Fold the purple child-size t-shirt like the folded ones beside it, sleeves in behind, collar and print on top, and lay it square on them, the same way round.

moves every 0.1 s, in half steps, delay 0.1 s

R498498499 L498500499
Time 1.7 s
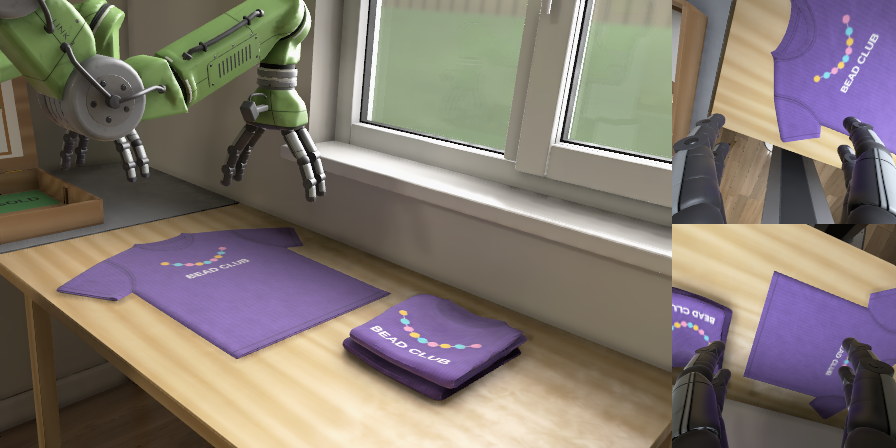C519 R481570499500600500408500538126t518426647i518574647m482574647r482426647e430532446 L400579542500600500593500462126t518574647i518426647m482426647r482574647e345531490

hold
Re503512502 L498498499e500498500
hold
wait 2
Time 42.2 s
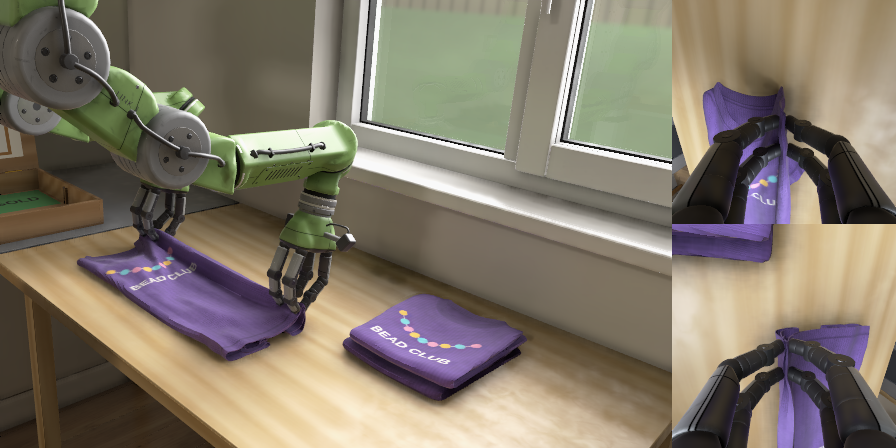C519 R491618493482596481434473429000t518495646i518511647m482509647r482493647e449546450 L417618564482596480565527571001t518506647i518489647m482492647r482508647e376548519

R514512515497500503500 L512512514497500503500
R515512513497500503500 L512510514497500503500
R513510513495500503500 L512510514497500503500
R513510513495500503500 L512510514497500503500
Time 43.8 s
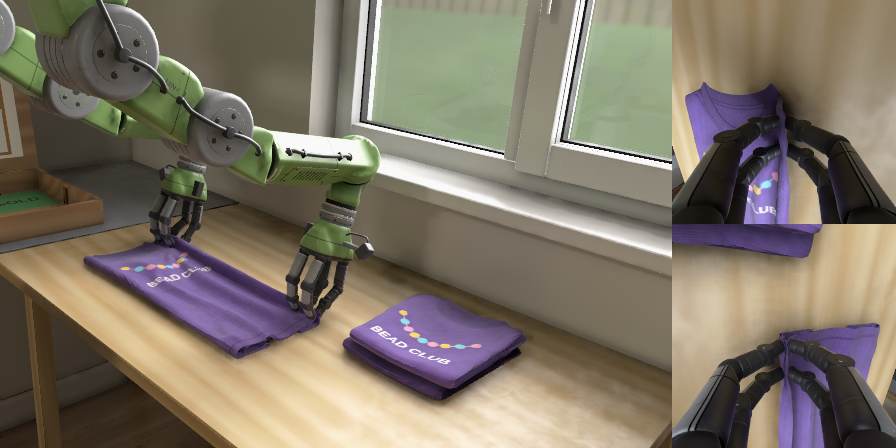C519 R498623500477594475436466431000t518495646i518511647m482509647r482493647e460542462 L423623571477594475564534569001t518506647i518489647m482492647r482508647e387543531

L501498503
R500498500
hold
hold
hold
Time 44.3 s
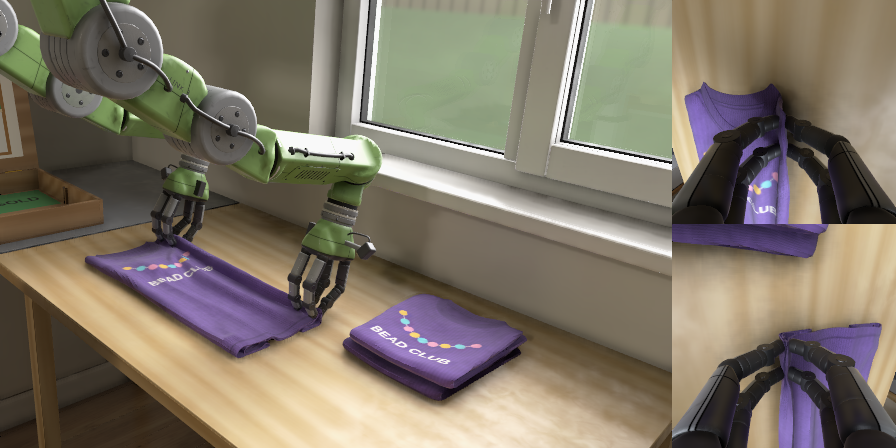C519 R498623501477594475436466431000t518495646i518511647m482509647r482493647e461541463 L423623571477594475564534569001t518506647i518489647m482492647r482508647e388542532

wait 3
R502498501501500498500t500525483i500461473m500461472r500538472 L500496500503500499500t500473482i500539473m500538473r500463473
R503498503503500497500t500508493i500480488m500481488r500518488 L501496503503500497500t500491492i500520488m500518488r500482488
R504498506506500496500t500487500i500505498m500507498r500491498 L503498503504500495500t500512499i500495498m500492498r500508498
R505498504t500480501i500515500m500517500r500481500 L503498505504500495500t500519500i500484500m500483500r500518500
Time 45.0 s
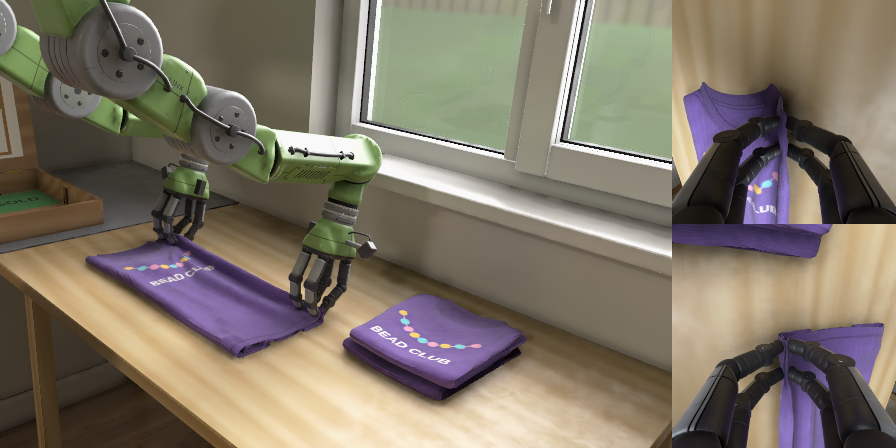C519 R499623501478595477436468431001t518493645i518510646m482509646r482493646e461541463 L424623572478595476564532569002t518508646i518490646m482491646r482508646e388543531

R505496504504500495500t500480502i500519502m500519501r500479501 L504498506503500497500t500520502i500480502m500480502r500521502
R504496506504500495500t500489501i500513502m500513501r500486501 L504498506503500497500t500511501i500487502m500486502r500514502
R503498505506500496500t500498500i500505500m500504500r500495500 L505498504506500496500t500503500i500496500m500495500r500505500
R503498505 L503498503506500496500t500499500
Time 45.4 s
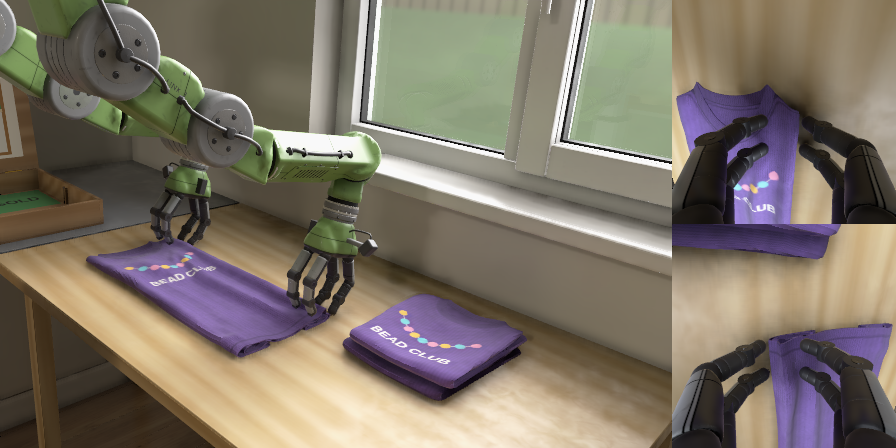C519 R500623503481596479435472430038t518473647i518526647m482527647r482473646e460542462 L425623574481596479565529570038t518527647i518473647m482473647r482527647e387543531

R503498503503500497500i500499500r500501500 L505496504m500501500r500499500
R505496504504500495500 L504496506503500497500
R505498504506500496500 L504498506506500496500
R504498506505500497500 L504498506506500496500
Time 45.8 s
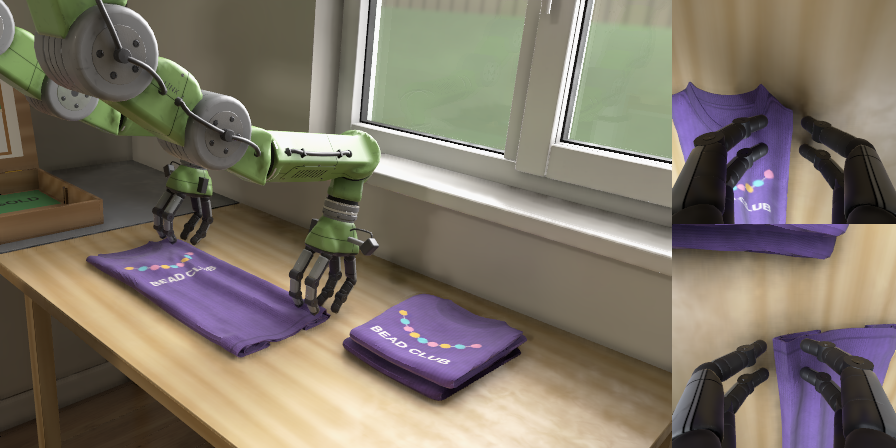C519 R502623504483597482434476429036t518474647i518526647m482526646r482474646e460542462 L426623575483597482566525571036t518526647i518474646m482474647r482526646e387544530

R504498506503500497500 L505498504504500495500
R504498506503500497500 L503498503503500497500
R501498503503500497500 L499498502503500499500
L500498500
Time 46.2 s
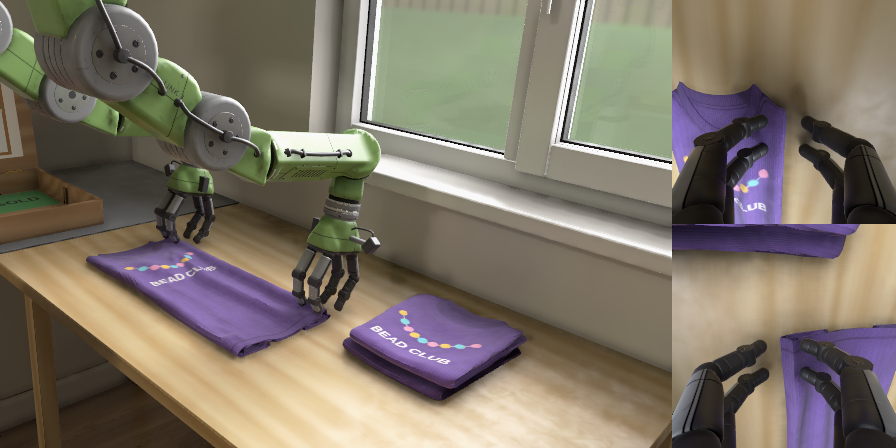C519 R503623506485598485434479428036t518474647i518526647m482526646r482474646e460543461 L428623576485598485567521572036t518526647i518474646m482474647r482526646e386544530

R499498497
hold
Rt500497500i500503500m500503500r500497500 Lt500503500i500497500m500497500r500503500
R498490499t500492500i500509500m500508500r500491500 L499488497t500509500i500491500m500491500r500509500
R496478501t500487500i500514500m500513500r500486500 L499478497t500514500i500486500m500486500r500514500
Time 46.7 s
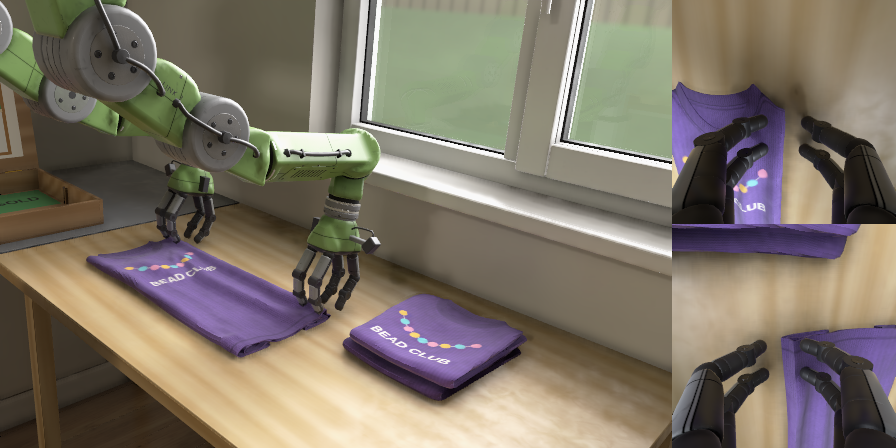C519 R503623506486598485433479428037t518473647i518526647m482527647r482474646e459543461 L428623576486598485567521572037t518527647i518474646m482473647r482526647e386544530

R494472504t500484500i500517500m500517500r500483500 L497472497t500516500i500483500m500483500r500517500
R492470506t500488500 L496470494501498498500
R487468508502492501500r500493500 L495470490501492498500i500493500
R483468513503484499500 L494468487502484501500
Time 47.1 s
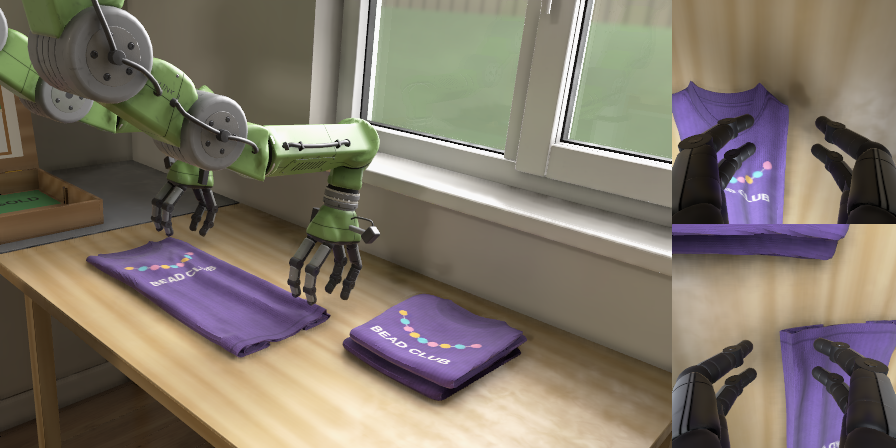C519 R502618507486598485433480428071t518456647i518543647m482543647r482457646e458542461 L428618576486598485566520572071t518544647i518457646m482457647r482543647e385544528

R477468520503478499500 L492468485504478501500
R471470524504476501500 L492470480504476499500
R465472529504476501500 L486472477504476499500
R462472532504474499500 L486472472504476501500
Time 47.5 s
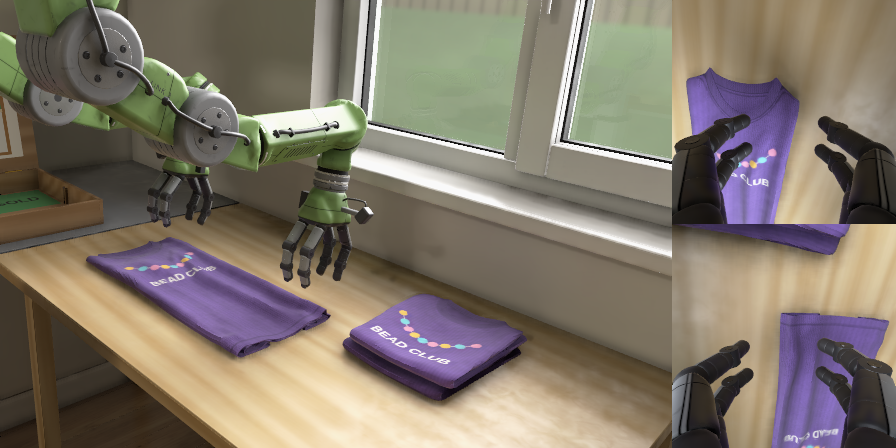C519 R498611511488598486444482419075t518454647i518545647m482546647r482455646e455541461 L426611573489598486556518581075t518545647i518454646m482454647r482546647e381545524

R456472538504474499500 L483474469504474501500
R451476541506472500500 L482478465504472499500
R445480545506472500500 L481480462504472499500
R442480549506470500500 L481482462504472499500
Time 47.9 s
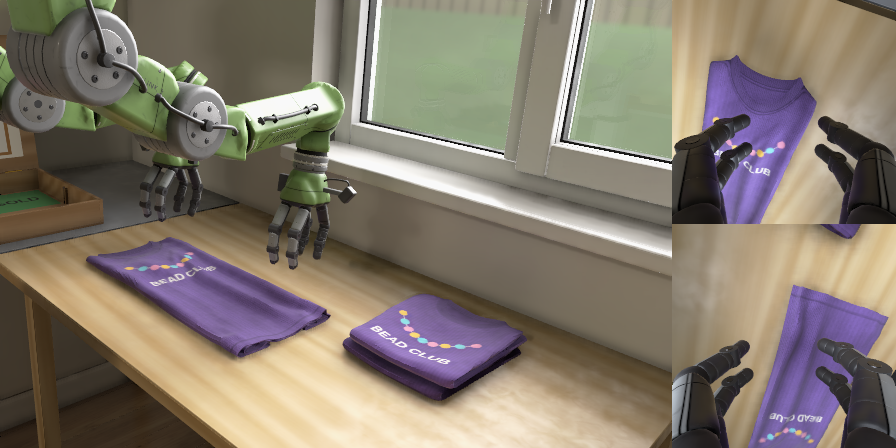C519 R489606519492599487461485409075t518454647i518545647m482546647r482454646e451540463 L423606567492599487539515591075t518545647i518454646m482454647r482546647e376547518

R440484550504470499500 L479486460504470499500
R439486552504470499500 L480488458504470499500
R439488554506470500500 L479490460504470501500
R437490553506470500500 L479492460504470501500
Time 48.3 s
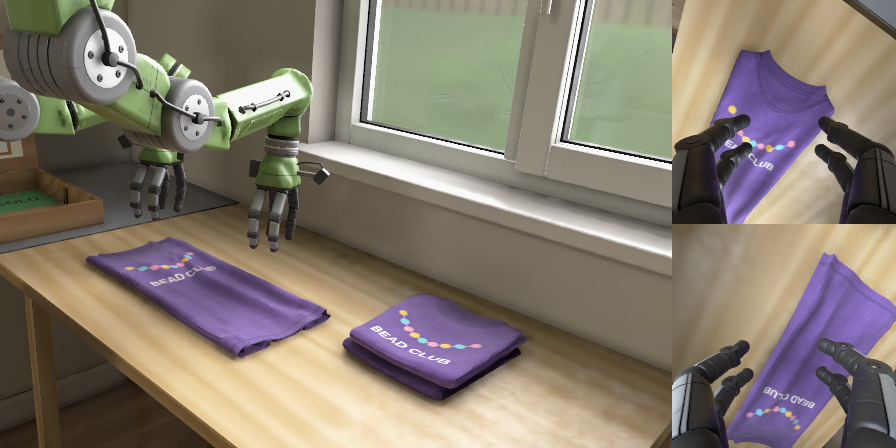C519 R477603530495599489481488403075t518454647i518545647m482546647r482454646e447539467 L419603559495599490519511598075t518545647i518454646m482454647r482546647e369550510

R439494552506470500500 L481494460504470499500
R442494549506470500500 L481496462504470499500
R445496545506470500500 L483498467504470499500
R446498544506472500500 L485498470504470499500
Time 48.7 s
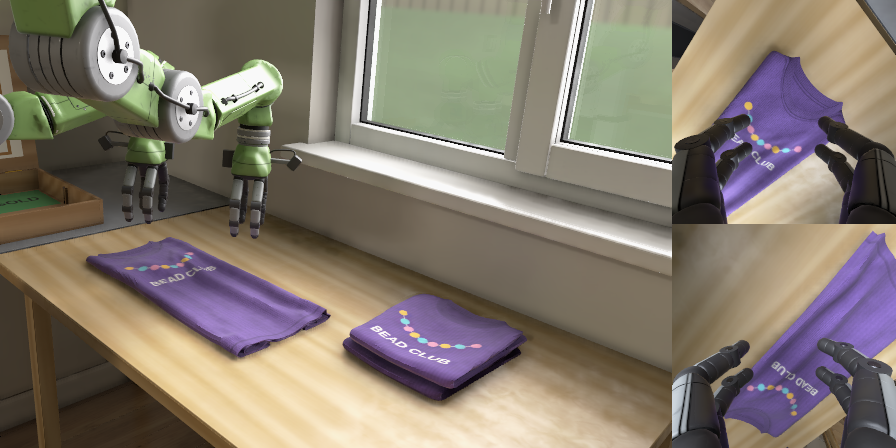C519 R465602541498600492503492400075t518454647i518545647m482546647r482454646e442537473 L415602551497600493497507600075t518545647i518454646m482454647r482546647e362552502

R451498541506472500500 L488500473504470499500
R457500536506472500500 L489502475504472499500
R463502530506472500500 L492502479504474499500
R466502527506474500500 L493502483504474499500
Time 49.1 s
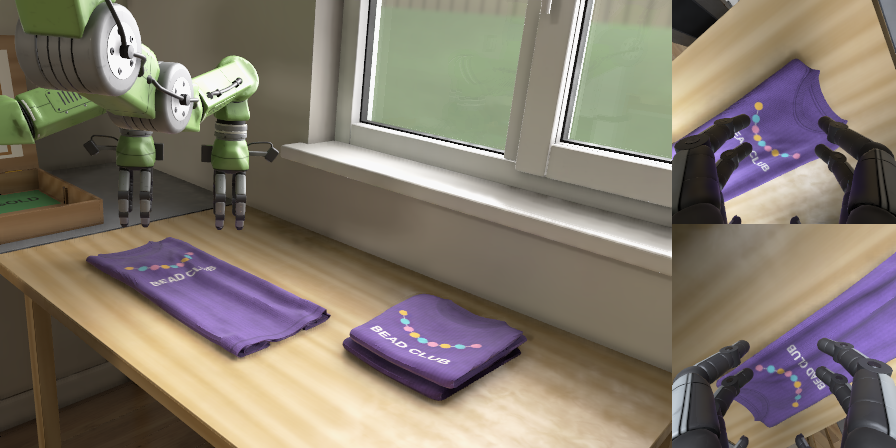C519 R455602550499600495524495403075t518454647i518545647m482546647r482454646e439536478 L413602546499600496476504597075t518545647i518454646m482454647r482546647e357554497

R472500522506476500500 L494502487504474499500
R475502517506476502500 L495502490502476501500
R481500515504478501500 L498502493502478501500
R486500512504480499500 L499502496504482499500
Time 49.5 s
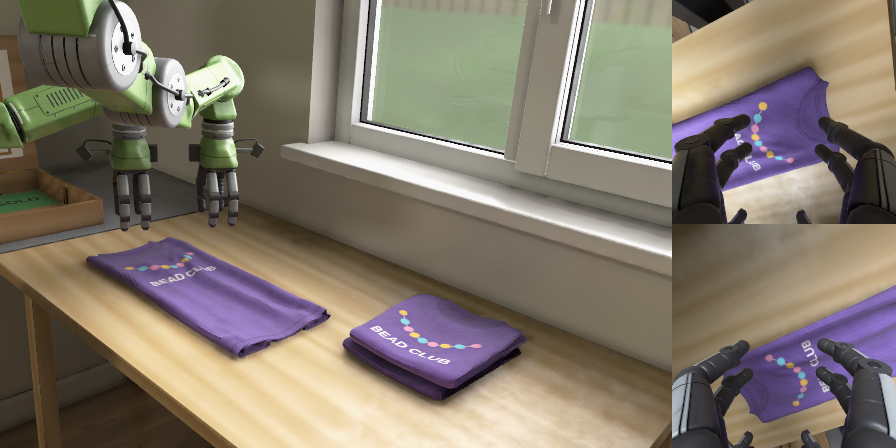C519 R448602556500600498541499409075t518454647i518545647m482546647r482454646e436535481 L411603543500600498458501591075t518545647i518454646m482454647r482546647e354555495

R492500506 L501500498503488499500
R498500499502496501500 L499500496
hold
hold
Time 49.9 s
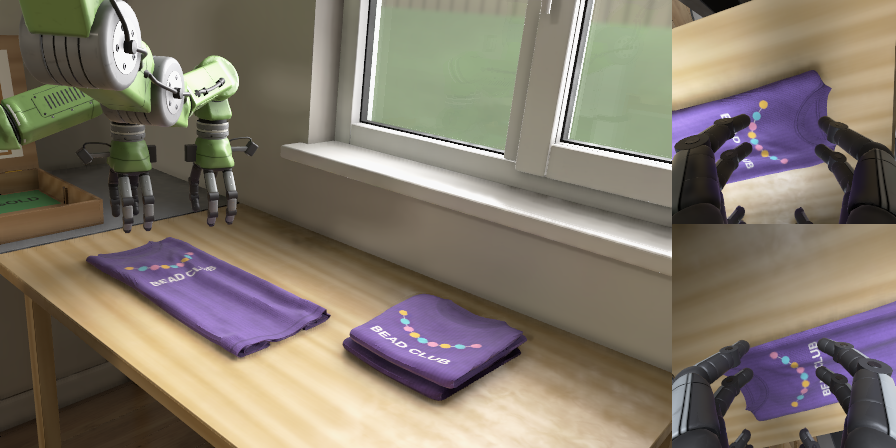C519 R446603558500600500549500413075t518454647i518545647m482546647r482454646e435535481 L411603543500600500450500587075t518545647i518454646m482454647r482546647e353555494

hold
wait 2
R501498496
hold
hold
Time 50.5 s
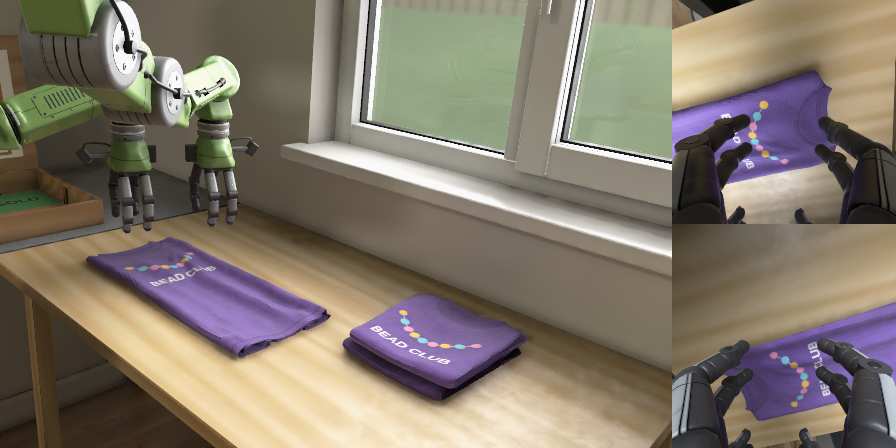C519 R447603558500600500549500413075t518454647i518545647m482546647r482454646e436535481 L411603543500600500450501587075t518545647i518454646m482454647r482546647e353555494

hold
B500497502
B500489508
B500476516
L504498493 B499463524
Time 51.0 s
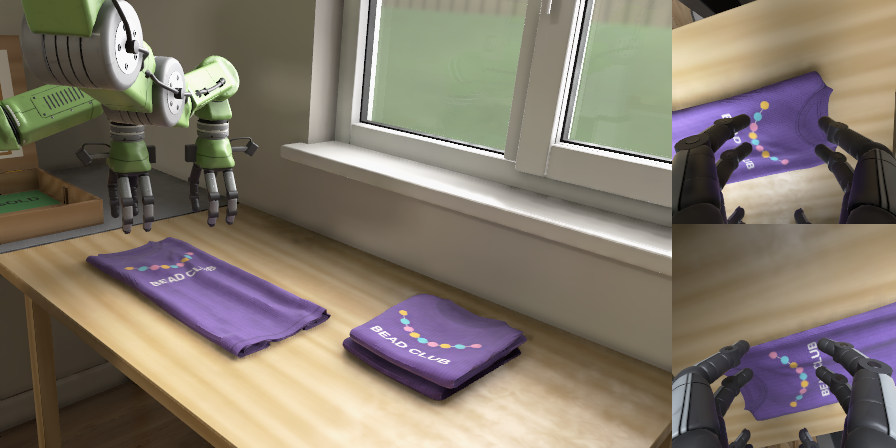C519 R446603557500600500551500414075t518454647i518545647m482546647r482454646e436535481 L411603542501600499449501586075t518545647i518454646m482454647r482546647e354555493

B499453531
B500445537
L504498495502500501500 B501439541
B501436543
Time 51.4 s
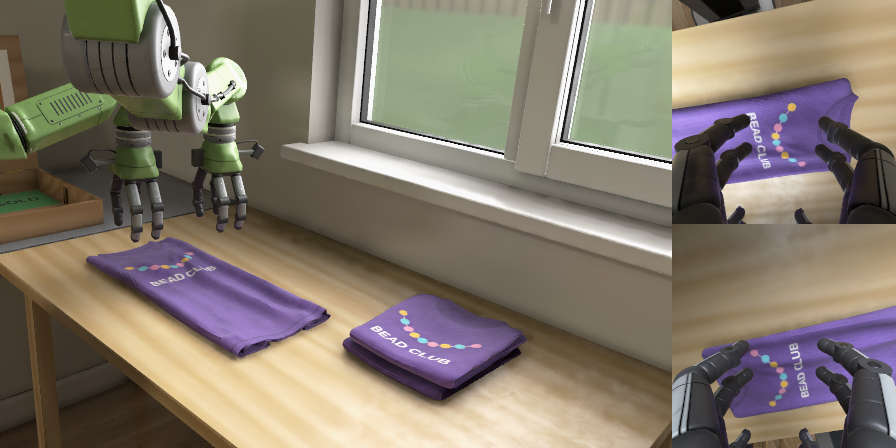C519 R452602548500600500558500419075t518454647i518545647m482546647r482454646e447535473 L418603530500600500441500581075t518545647i518454646m482454647r482546647e364555478

B500436543
B500439542
B500445538
L497498498 B501453532
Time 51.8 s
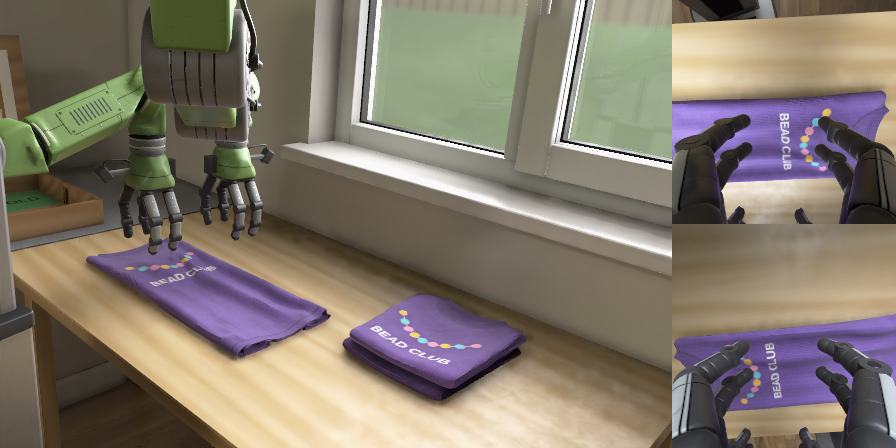C519 R458603540500600500568500427075t518454647i518545647m482546647r482454646e463535464 L427603517500600500432500573075t518545647i518454646m482454647r482546647e380555459

B500463525
B500474517
B499487509
hold
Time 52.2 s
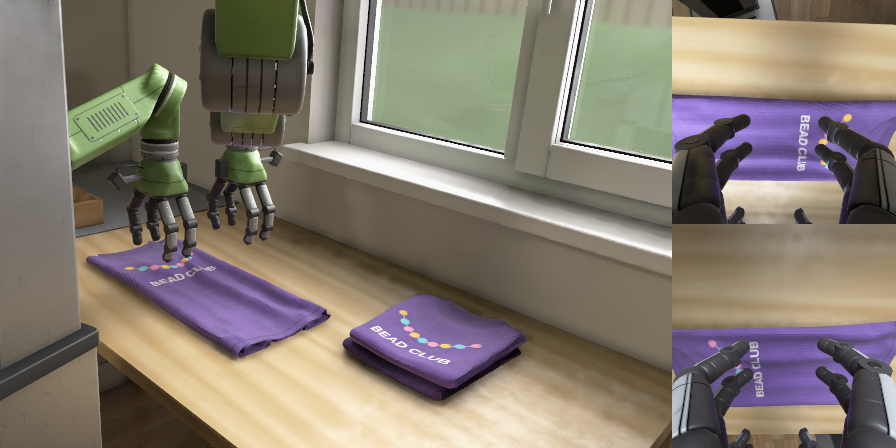C519 R463603535499600500573501431075t518454647i518545647m482546647r482454646e474535460 L434603511500600500427500568075t518545647i518454646m482454647r482546647e391555448

hold
hold
hold
L505498496
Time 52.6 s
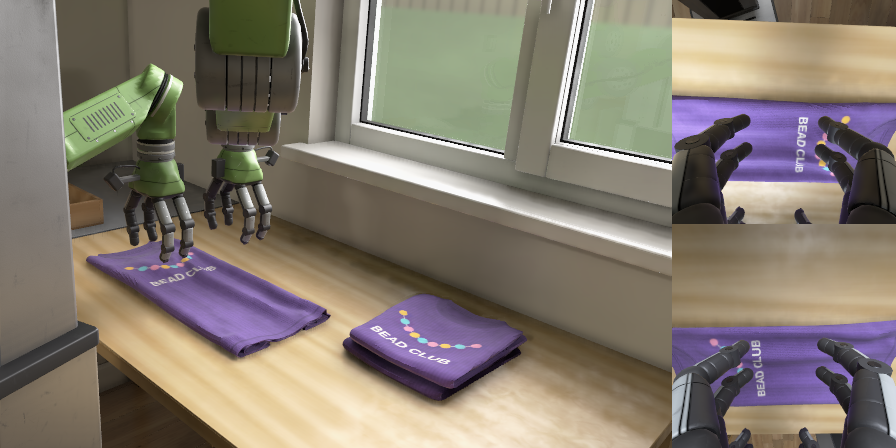C519 R461603536500600500573500431075t518454647i518545647m482546647r482454646e474535459 L432603511500600500427500568075t518545647i518454646m482454647r482546647e392555447

hold
hold
hold
hold
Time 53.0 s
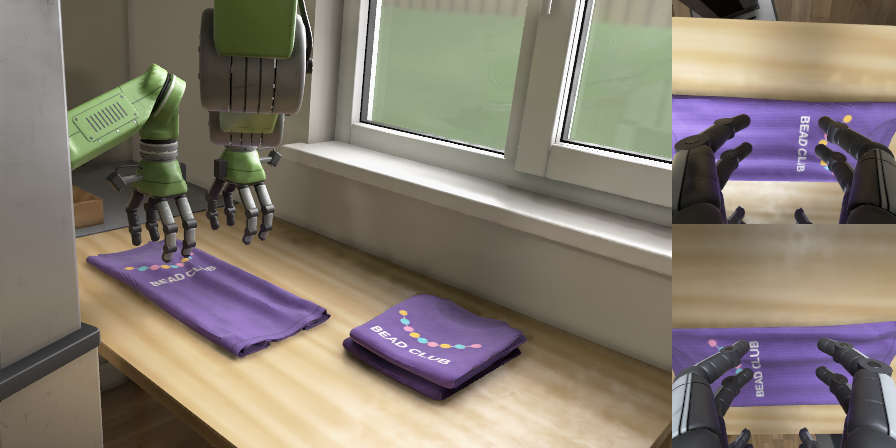C519 R463603535500600500573500431075t518454647i518545647m482546647r482454646e474535459 L433603511500600500427500568075t518545647i518454646m482454647r482546647e392555447

R496508499 L500508497
R494516498 L502516497
R494524498 L505522496
R494526498 L505526496
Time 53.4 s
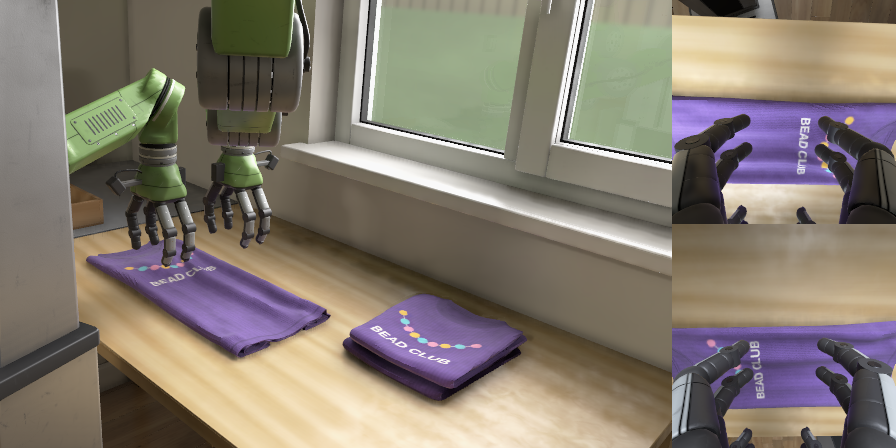C519 R461605535500600500573500432075t518454647i518545647m482546647r482454646e474535459 L433605511500600500427500568075t518545647i518454646m482454647r482546647e392556447

R492530497 L503530495
R491530499 L502532494
R493530500 L503530495
R494532498 L502530497
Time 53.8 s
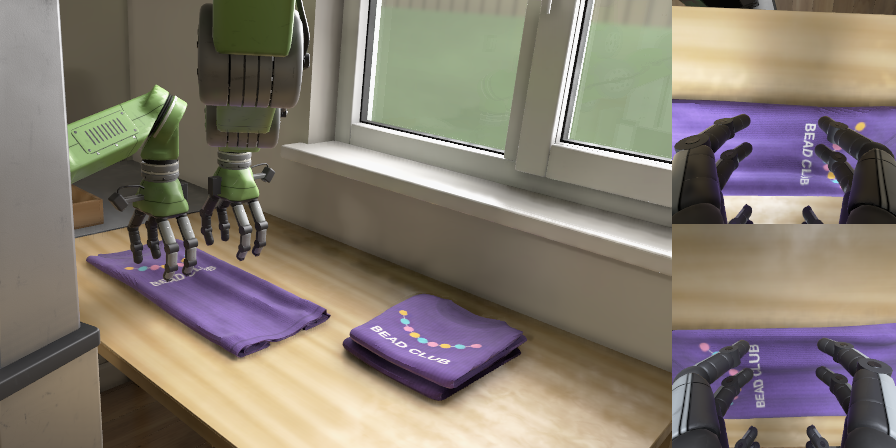C519 R460611536500600500573500431075t518454647i518545647m482546647r482454646e473536461 L434612510500600500427500568075t518545647i518454646m482454647r482546647e391557446

R496530499 L502530497
R496528499 L502528497
R498526499 L502526497
R498524496 L502524497
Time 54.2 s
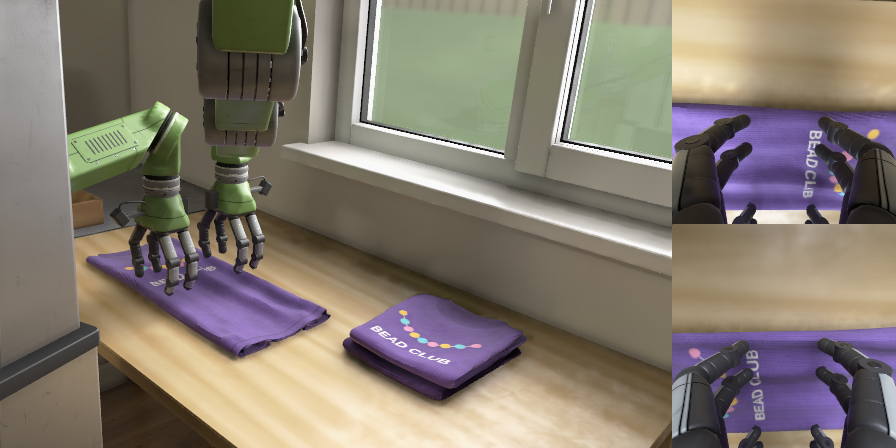C519 R459618536500600500573500431075t518454647i518545647m482546647r482454646e472536462 L434618510500600500427500568075t518545647i518454646m482454647r482546647e391558446

R500520497 L501520498
R500518497 L500518497
R501514498 L500514497
R501512498 L501512498
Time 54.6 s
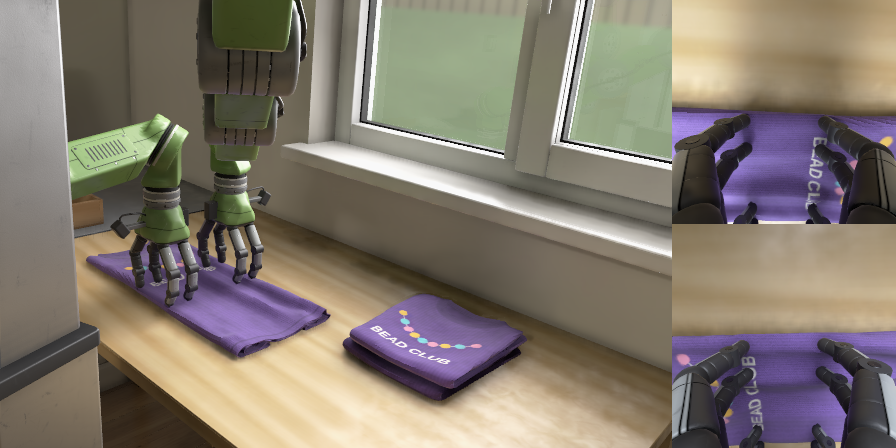C519 R458623536500600500573500431075t518454647i518545647m482546647r482454646e472536464 L434623510500600500427500568075t518545647i518454646m482454647r482546647e391558446

R501510498 L501508498
R500504500501498498500 L500506497
R501502496 L500504497t500501500
R501500496500500500500
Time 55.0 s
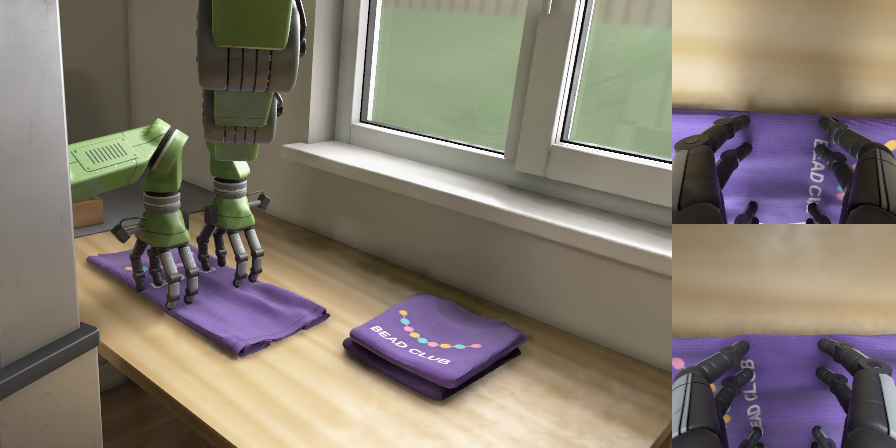C519 R458624536501600500573500432076t518454647i518546647m482546647r482454646e472535465 L434624510500600500427500568075t518545647i518454646m482454647r482546647e391559446

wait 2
Ri500501500 Lt501501500i500499501
Rt500503500i500497500m500497500r500503500 L500502497t500498500i500503501m500503500r500497500
R500502497t500505500i500495500m500495500r500505500 L500504497t500495500i500505500m500505500r500495500
R500504497m500495500r500505500
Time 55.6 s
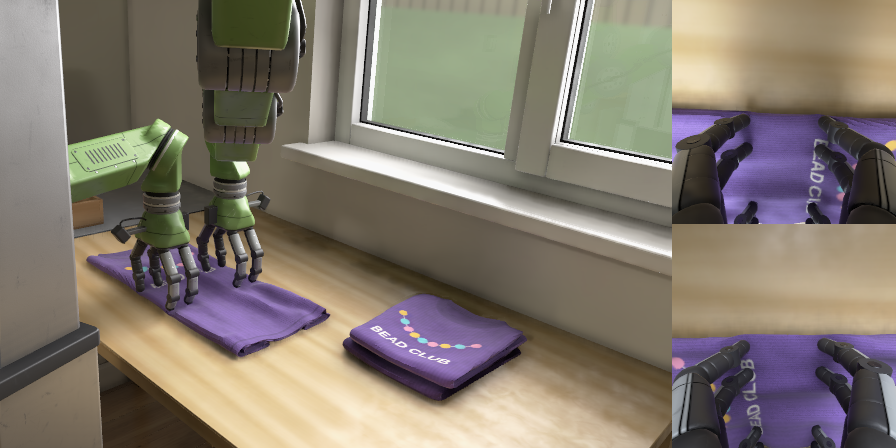C519 R458624536500600500573500432073t518455647i518545647m482545647r482455646e472535465 L434624510500600500427500568074t519545647i518455647m482455647r482545646e391559446

Rt500505500i500495500m500495500r500505500 L500504497t500495500i500505500m500505500r500495500
Rt500505500i500495500m500495500r500505500 Lt500495500i500505500m500505500r500495500
Rt500505500i500495500m500495500r500505500 Lt500495500i500505500m500505500r500495500
Rt500505500i500495500m500495500r500505500 Lt500495500i500505500m500505500r500495500
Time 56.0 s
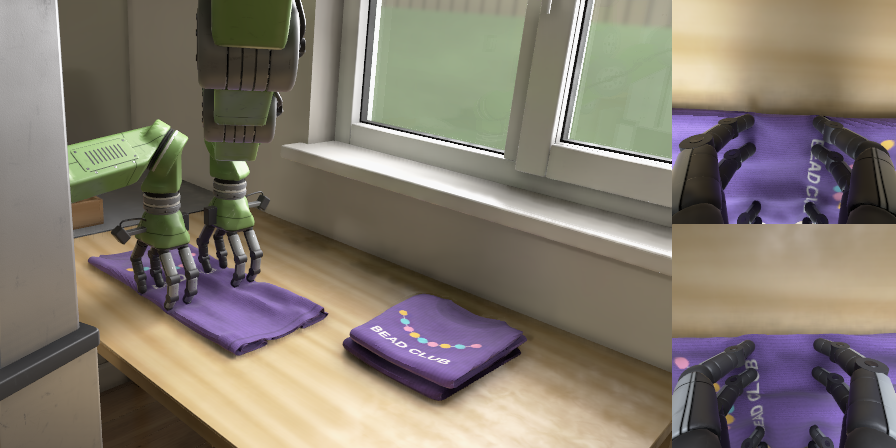C519 R458625536500600500573500432063t518461647i518540647m482540646r482460646e471535465 L434625510501600500427500568063t518539647i518460647m482459646r482541646e391559446

Rt500505500i500495500m500495500r500505500 Lt500495500i500505500m500505500r500495500
Rt500505500i500495500m500495500r500505500 Lt500495500i500505500m500505500r500495500
Rt500505500i500495500m500495500r500505500 Lt500495500i500505500m500505500r500495500
Rt500505500i500495500m500495500r500505500 Lt500495500i500505500m500505500r500495500
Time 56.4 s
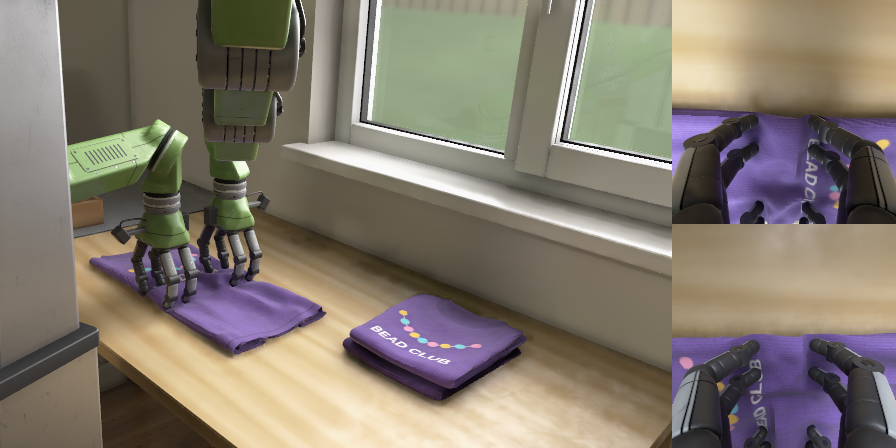C519 R458625536500600500573500432054t518466647i518536646m482536646r482465646e471535465 L434625510501600500427500568053t518533647i518464647m482463646r482537646e391559446

Rt500505500i500495500m500495500r500505500 Lt500495500i500505500m500505500r500495500
Rt500506500i500495500m500495500r500505500 Lt500495500i500505500m500505500r500495500
Rt500506500i500495500m500495500r500505500 Lt500495500i500505500m500505500r500495500
Rt500506500i500495500m500495500r500504500 Lt500495500i500505500m500505500
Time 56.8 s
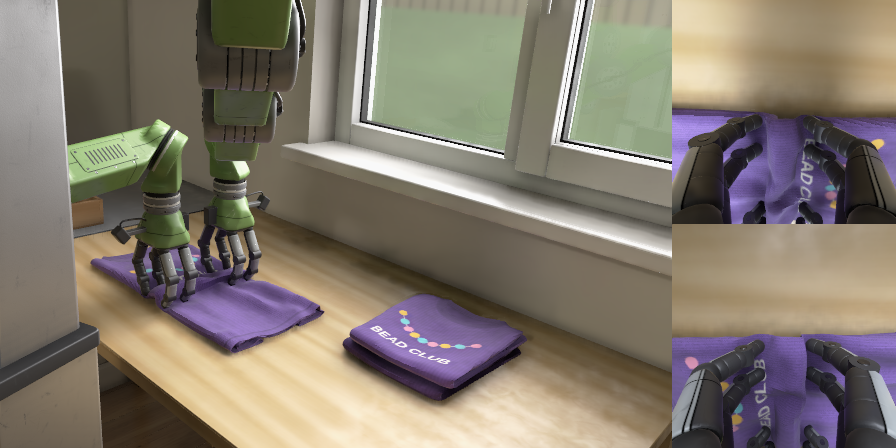C519 R458625536500600500573500432043t518472647i518531647m482532646r482469646e471535465 L434625510501600500427500568043t518528647i518469647m482468646r482532646e391559446

Rt500506500i500495500m500495500r500505500 Lt500494500i500505500m500505500r500496500
Rt500506500i500495500m500495500 Lt500494500i500505500r500496500
Rt500506499i500495500m500495500r500504500 Lt500494500i500505500m500504500r500496500
Rt500506499i500495500m500495500r500504500 Lt500494499i500505500m500504500r500496500
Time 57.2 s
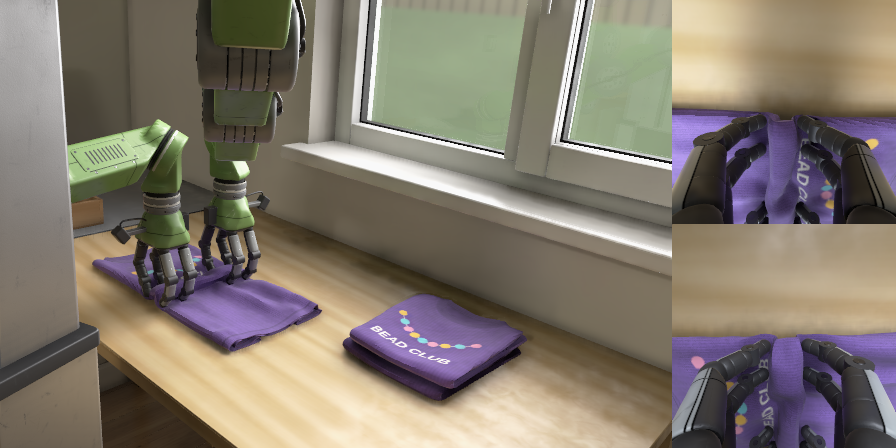C519 R458625536500600500573500432032t518479647i518527647m482527646r482474646e471535465 L434625510501600500427500568032t518521647i518473647m482472646r482528646e391559446

Rt500506500i500495500m500495500r500504500 Lt500494499i500505500m500504500r500496500
Ri500495500m500495500r500504500 Lt500495500i500505500m500504501r500496501
Rt500505500i500495500m500495500r500504500 Lt500496500i500505500m500504500r500496500
Rt500506500i500495500m500495500r500504501 Lt500495500i500505500m500505500r500496500
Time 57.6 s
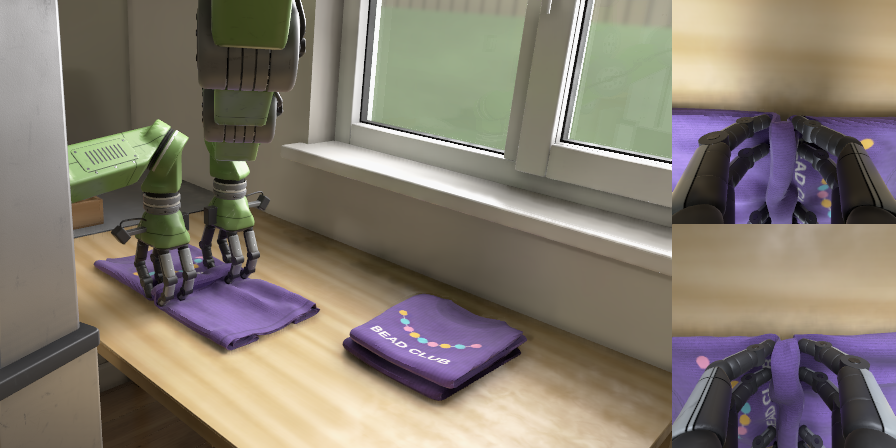C519 R458625536500600500573500432022t518485647i518522647m482522647r482478646e471535465 L434624510501600500427500568021t518515647i518478647m482476647r482524646e391559446

Rt500506500i500495500m500495500r500504501 Lt500495500i500505500m500505500r500495500
Rt500506500i500494500m500495500r500505500 Lt500495500i500505500m500505500
Rt500506499i500494500m500495500r500506500 Lt500495500i500505500m500505500r500496500
Rt500507499i500494500m500495500r500506500 Lt500494500i500506500m500505500r500496500
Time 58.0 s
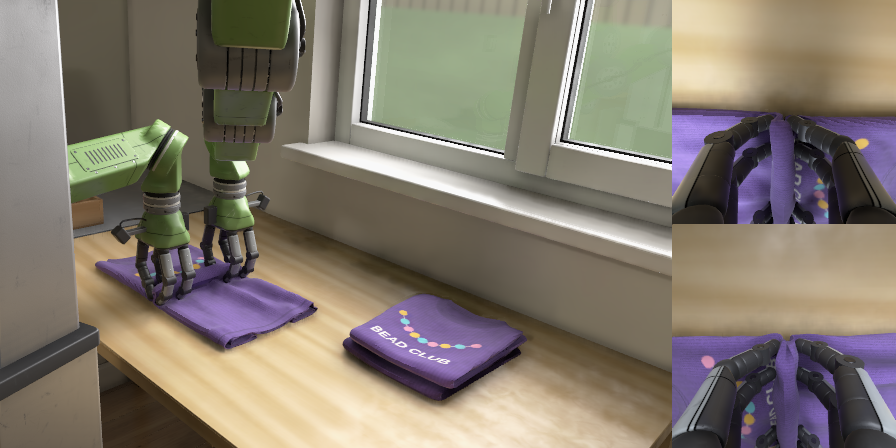C519 R458625536500600500573500432012t518490648i518518647m482517647r482483647e471535465 L434624510501600500427500568011t518510647i518483647m482481646r482519646e391559446

R502504497t500507499i500493499m500495500r500505500 Lt500494499m500505500r500496500
Rt500501499i500497499m500494500r500506500 Lt500494499i500506499m500505500r500496500
Rm500494500r500506500 Lt500494499i500507499m500505500r500496500
Rm500493499r500506499 Lt500499499i500502499m500505500r500496500
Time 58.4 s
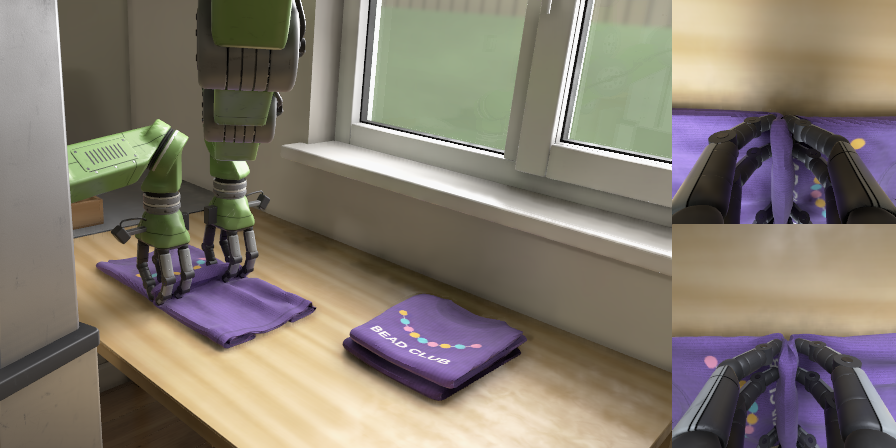C519 R458624536500600500573500432010t518492648i518518648m482514648r482488647e471535465 L434624510501600500427500568005t518506647i518485647m482485647r482515646e391559446

Rm500497499r500508499 Li500502499m500506500r500496500
Rt500505497i500492497m500491496r500509496 Lm500506499r500495500
Rt500517492i500475489m500474487r500525487 Lm500507499r500495500
Rt500527484i500462477m500460475r500538474 Lt500499500m500502500r500494500
Rt500530481i500458473m500456470r500542469 Lm500501499r500494499
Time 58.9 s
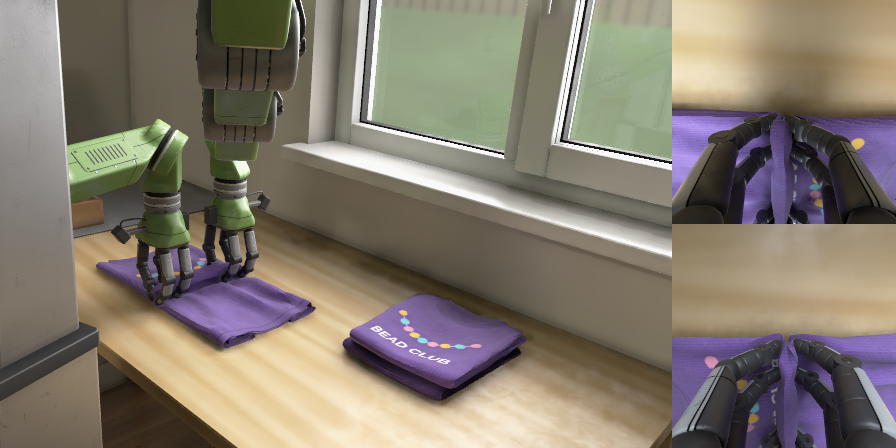C519 R459625536500600500573500432007t518492646i518515646m482512647r482491647e471535465 L435624510501600500427500568006t518507647i518485647m482488647r482512647e391559446

Ri500459473m500457470 Lt500492496i500513495m500514494r500488494
Lt500480489i500529485m500530484r500472484
Lt500471481i500541473m500542471r500461472
Lt500471480i500541472m500543469r500460470
Lm500542470
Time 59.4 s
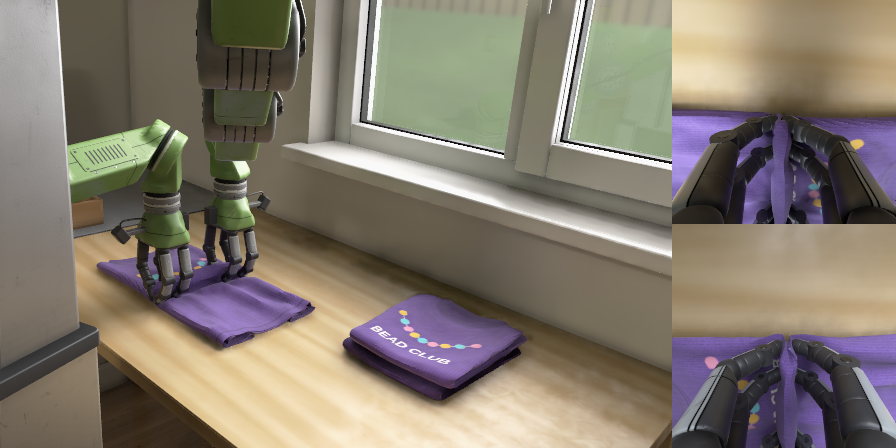C519 R459625536500600500573500432005t518493646i518514646m482512647r482492646e471535465 L434625510501600500427500568001t518505646i518487646m482490646r482509646e391559446

Lr500460471
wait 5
R500494497 L500496497
R500486497 L500486497
R501478498 L500480497
R501472498r500540470 L500474497
R500470497 L501470498
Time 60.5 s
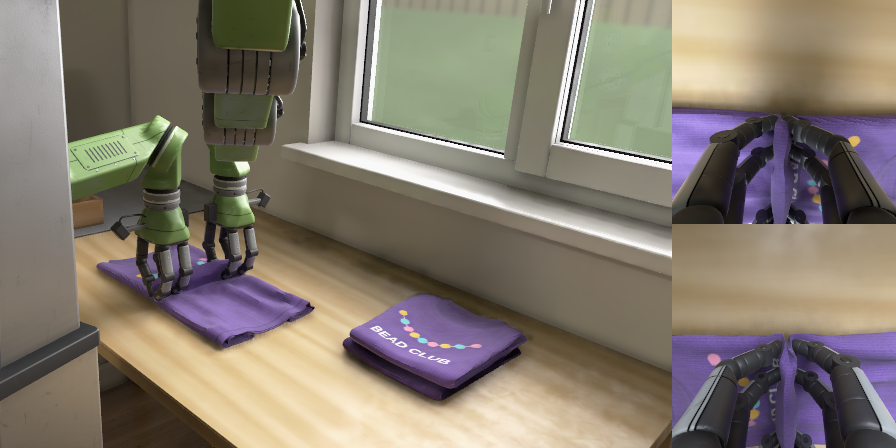C519 R458622536500600500573500432005t518493646i518514646m482512647r482492646e472536464 L434622510500600500427500568001t518505646i518487646m482490646r482509646e391558446

R500468497 L501470498
R501468498 L501468496
R501466498 L501466498
R501464498 L501464498
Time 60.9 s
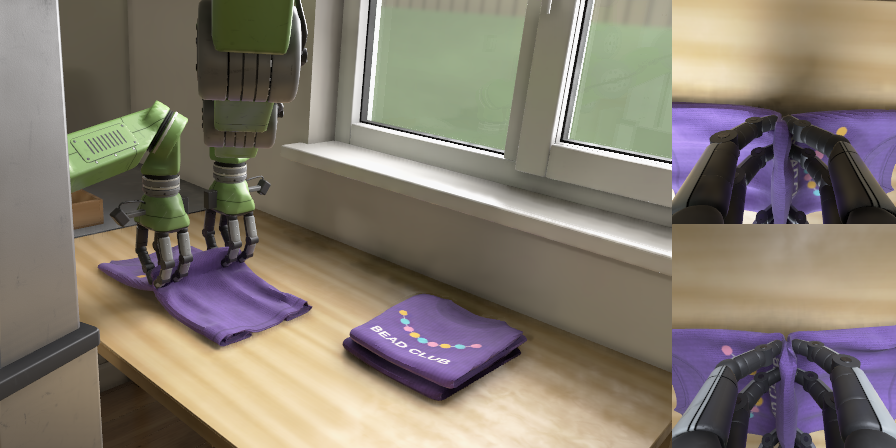C519 R458616536500600500573500432005t518493646i518514646m482511647r482492646e472536462 L434616510500600500427500568001t518505646i518487646m482490646r482509646e391558446

R501462498 L501464498
R501462498 L500462497
R500460497 L500460497
R500458497 L501458498
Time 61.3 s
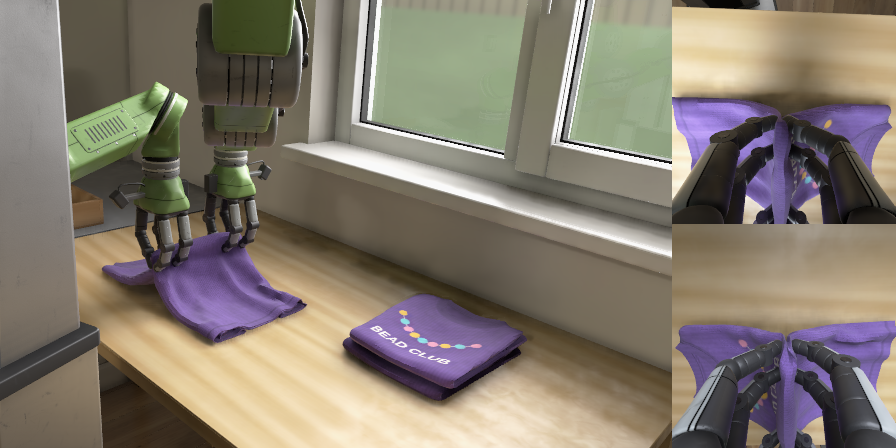C519 R459609536500600500573500432005t518493646i518514646m482511647r482492646e472535461 L434609510500600500427500568001t518505646i518487646m482490646r482509646e391557446

R500458497 L501458498
R501458498 L501458498
R502458497 L501458498
R501454498 L501458498
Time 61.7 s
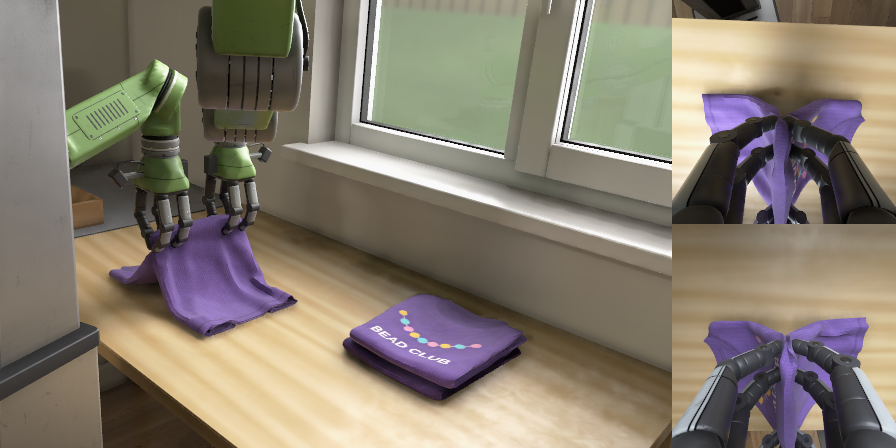C519 R458600536500600500573500432005t518493646i518514646m482511647r482492646e472534460 L434600510500600500427500568001t518505646i518487646m482490646r482509646e392555447

R500454497 L500456497
R500454497 L500454497
R501456496 L500456497
R501456498 L501456498
